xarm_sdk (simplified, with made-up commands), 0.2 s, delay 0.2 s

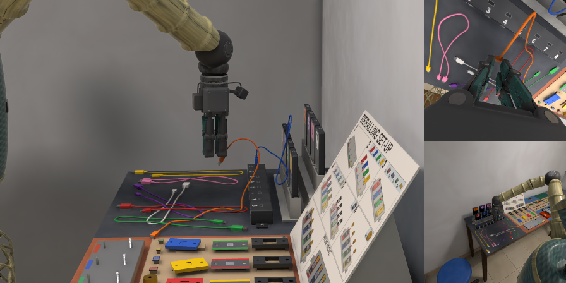R 669 -339 122, -2 0 -100, -7 -100 0, 15. Base. Camera 284 -1889 521, 23 94 -23, 97 -24 -3
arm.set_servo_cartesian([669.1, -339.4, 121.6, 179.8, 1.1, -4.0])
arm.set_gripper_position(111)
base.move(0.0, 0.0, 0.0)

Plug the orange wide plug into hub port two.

arm.set_servo_cartesian([727.4, -282.1, 103.6, 179.8, -14.8, -12.1])
arm.set_gripper_position(0)
base.move(0.1, 0.0, 0.0)
